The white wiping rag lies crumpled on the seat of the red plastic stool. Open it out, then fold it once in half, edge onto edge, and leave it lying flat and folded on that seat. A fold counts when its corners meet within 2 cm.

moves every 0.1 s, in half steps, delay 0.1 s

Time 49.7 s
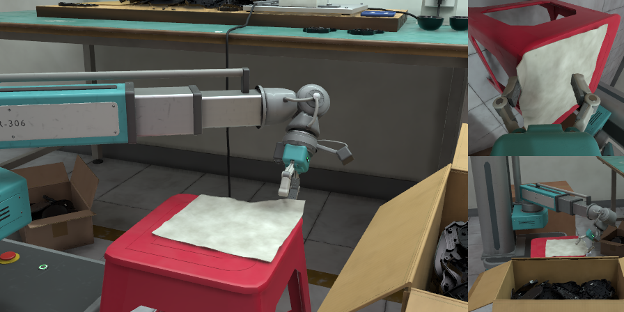C519 R525598463476579443469438428061e512560486

hold
R502502508503500499484
R507506516505500499468
R509508517506500497500
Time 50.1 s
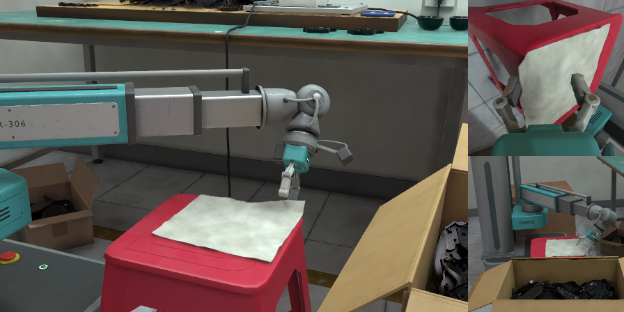C519 R526599464476580445469440426057e513560487

R507508516506500497460
R505506515506500497464
R505506515506500497500
hold
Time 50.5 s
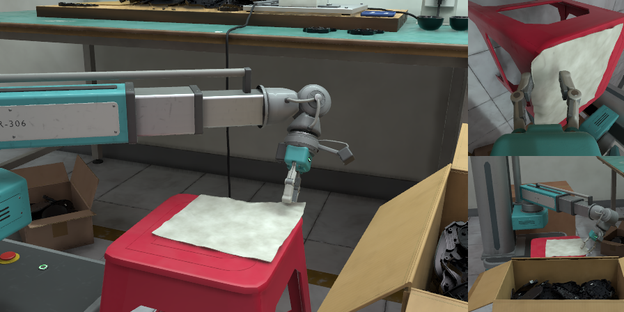C519 R527600468478583449467444424023e513560488

hold
R500500500500500500485
hold
hold
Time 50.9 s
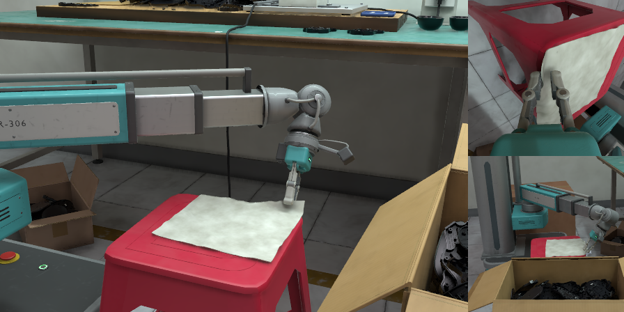C519 R527600468478583449467445423005e513560488

hold
hold
hold
hold
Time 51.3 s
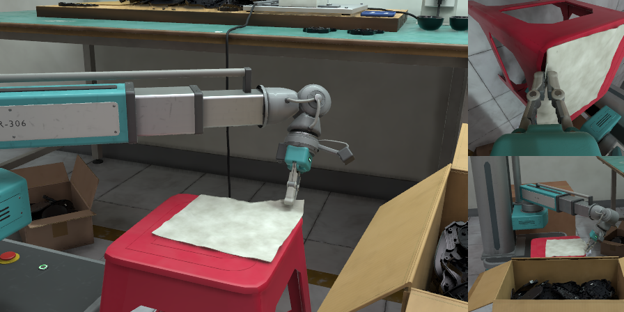C519 R527600468478583449467445423002e513560488

hold
R500496500
R500484500e500484500
R500472500e501472498
R500470500e501470498
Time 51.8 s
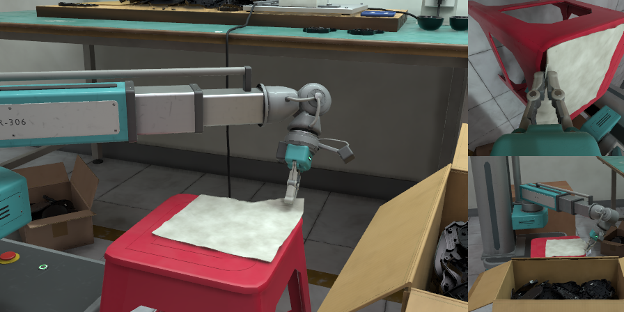C519 R527598468478583449467444424002e513557488

R500482500e501480498
hold
R500500500
hold
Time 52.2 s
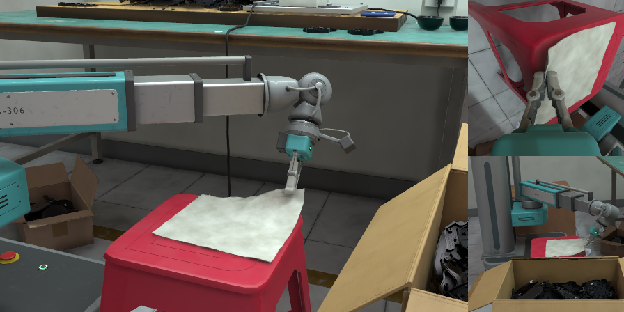C519 R527595468478583449467444424002e513554488

hold
R498504499500492484500
R497506498498486467500
R492506498504480456500
R491508495513476450500
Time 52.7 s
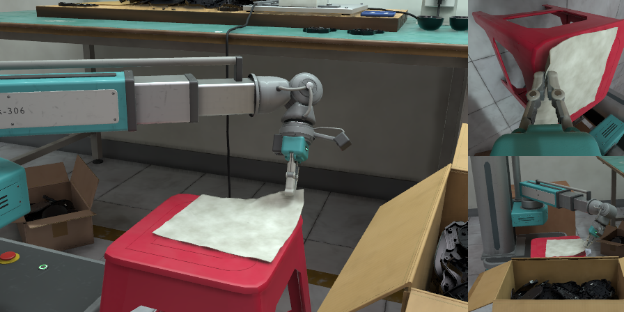C519 R527596468495585448464450421002e502554488

R489506491521476447500
R490502490528476451500
R488500489537474459500
R489498487544474468500
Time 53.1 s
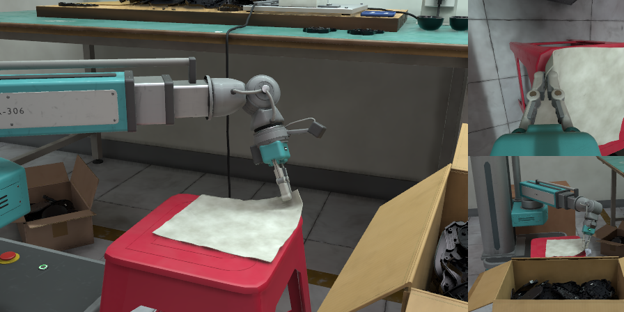C519 R525597466535587466466478408002e480554476

R489494482550478473500
R489490480553480480500
R489488480553482489500
R490486481555484497500
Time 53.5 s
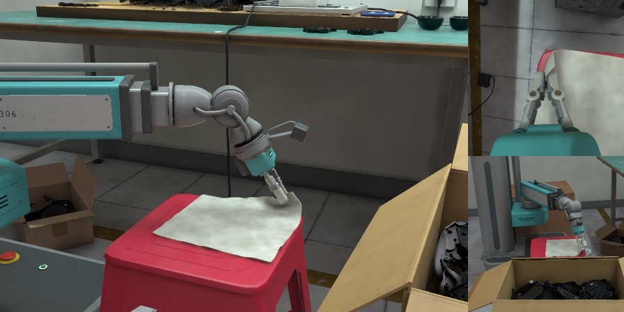C519 R522595462553584506481519404002e471554457

R489480480552486502500
R482476476547488502500
R469472473546488504500
R456470468548486509500
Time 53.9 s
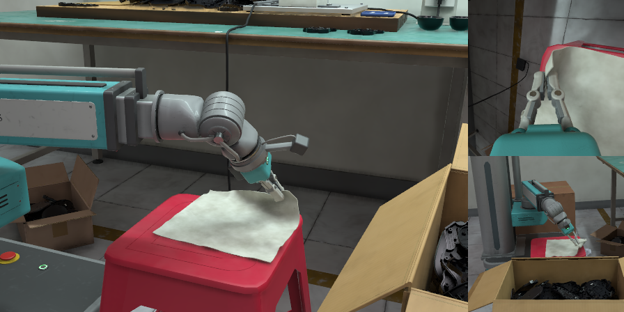C519 R519591457551575542490553416002e469554439

R447470467542482511500
R445472468533476510500
R443478472521470503500
R446486474508466493500
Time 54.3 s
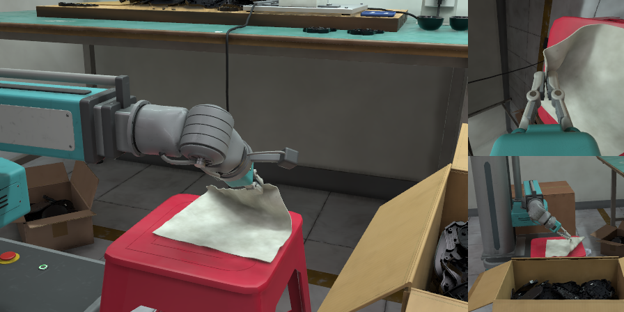C519 R507585449537563568497574433002e465554423

R449494473500462488500
R453502469494462487500
R466518462481472489500
R482534459470482492500
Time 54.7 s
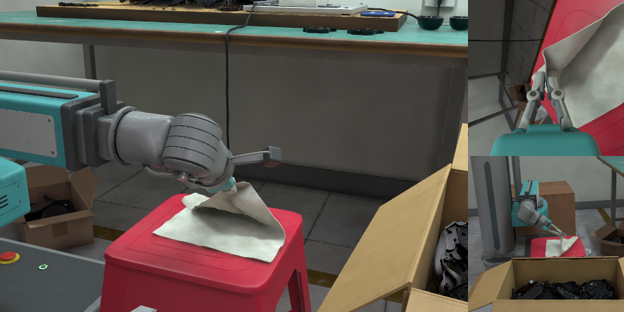C519 R496584442524561576522572435002e462554416

R492536461468488495500
R497532466471490497500
R498520480480494498500
R500508493
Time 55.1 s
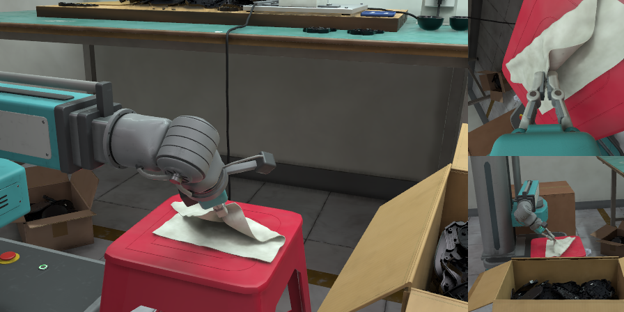C519 R494591434520575563531556423002e462554415

hold
hold
hold
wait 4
R506504490498510508500
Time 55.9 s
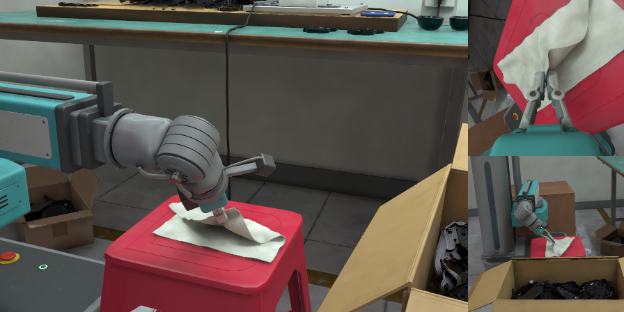C519 R494591434520576562531555422002e462554415

R511508476495522516500
R516512468495528520500
R518514464495534525500
R524516466494538527500
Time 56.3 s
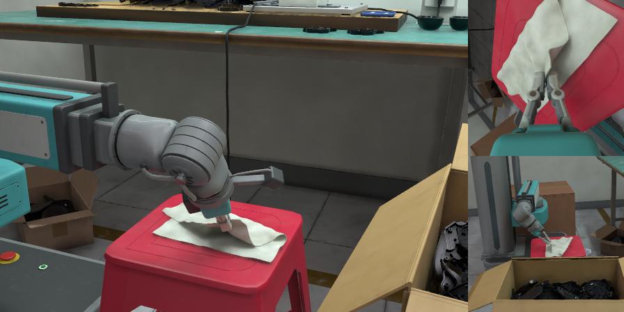C519 R497593429520580557511556418002e464554413

R529516470493542528500
R534516478492544530500
R536516486490542529500
R533514491488526521500
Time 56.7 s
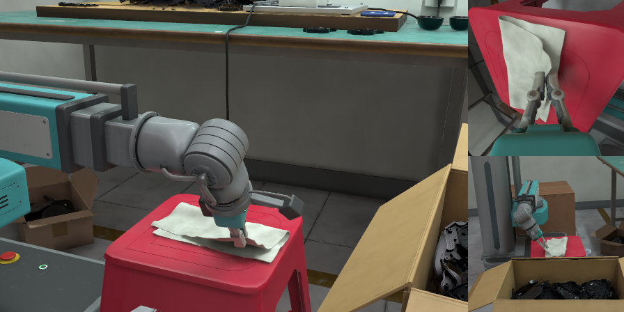C519 R505597423517588544468547418002e474554412

R526512494487512511500
R514506499491504504500
hold
hold
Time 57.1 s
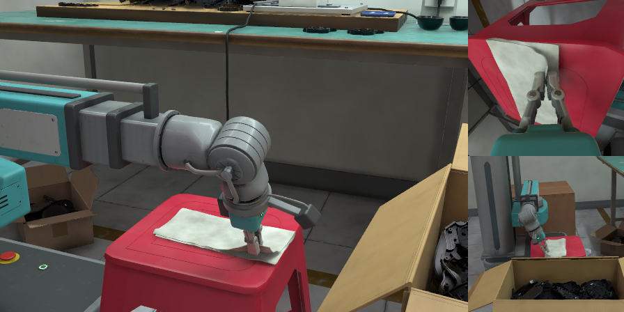C519 R508599422515591538461540417002e478554414

R503500499
R506500497500500500510
R503498495501500503509
R500498493504498505522
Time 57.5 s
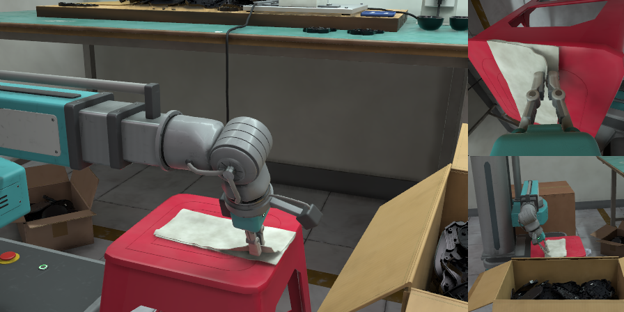C519 R509599421514591538461540417007e479554413

R495496488508498507500
R492496482509498508517
R491494476508496509500
R492494474507496511500
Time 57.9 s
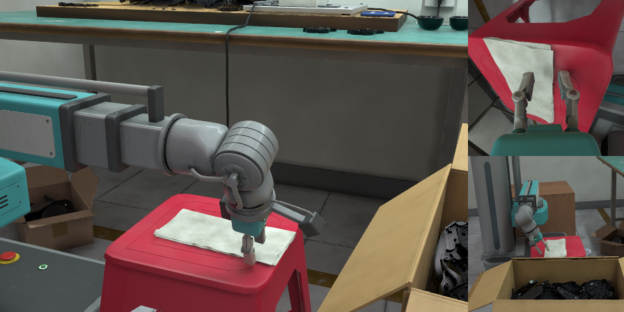C519 R507598417508590544461543419031e481554407

R494496483
R498500496501500503500
R499500502
R500500500
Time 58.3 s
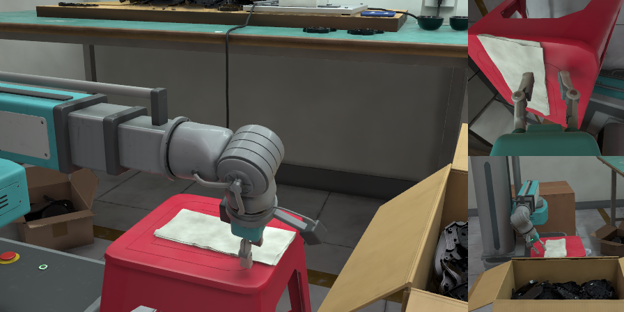C519 R507597415505589545460543419031e482554405

hold
hold
R500496500
R500484500e500486500
R500468500e500470500
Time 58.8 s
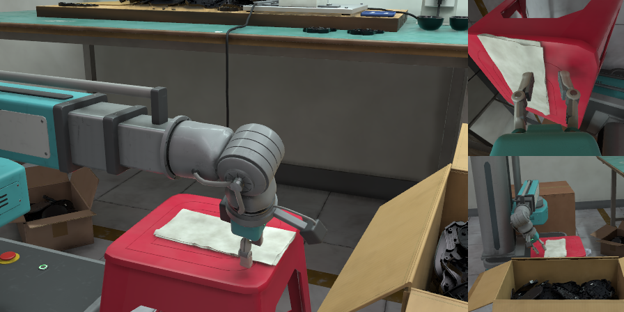C519 R507596415505589545460543419031e482553405

R500454500e499460497
R500444500e500456496
R500444500e500456496
R500444500e499456497
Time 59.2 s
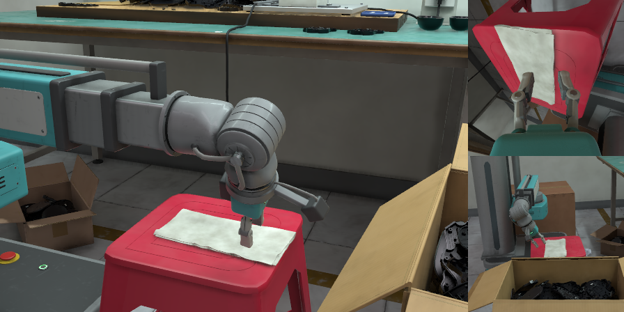C519 R507586415505588547460544420031e482543404

R500444500e499456497
R500448500e500458500
R500456500e501458503
R500472500e500470504
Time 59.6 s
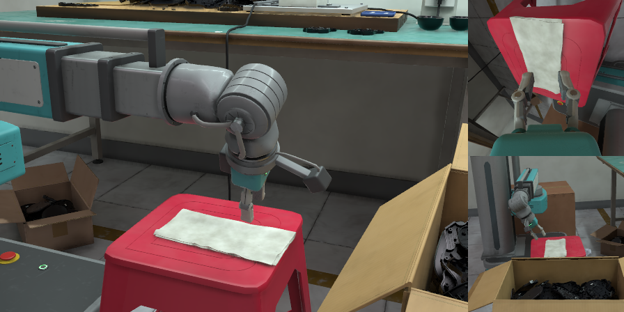C519 R507576415505589546460544420031e482533404

hold
hold
hold
hold
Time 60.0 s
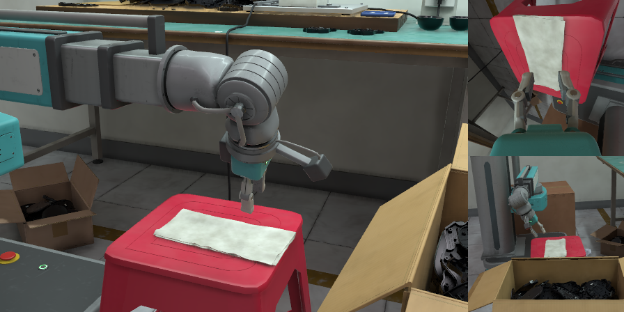C519 R507575415505589545460543419031e482532404

hold
hold
hold
hold
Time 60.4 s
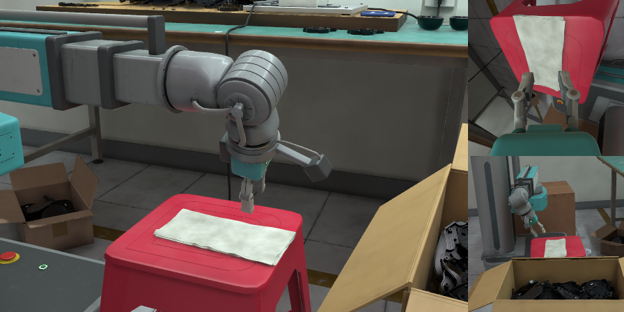C519 R507575415505589545460543419031e482532404

hold
hold
hold
hold
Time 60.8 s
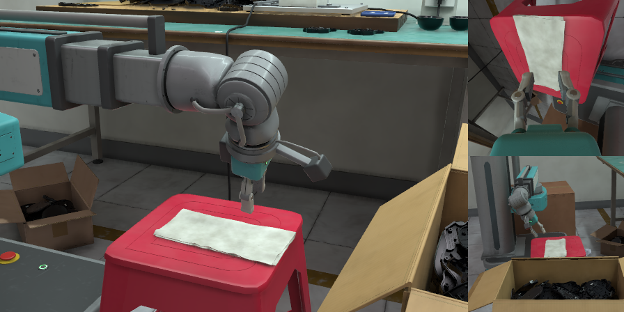C519 R507575415505589545460543419031e482532404

done
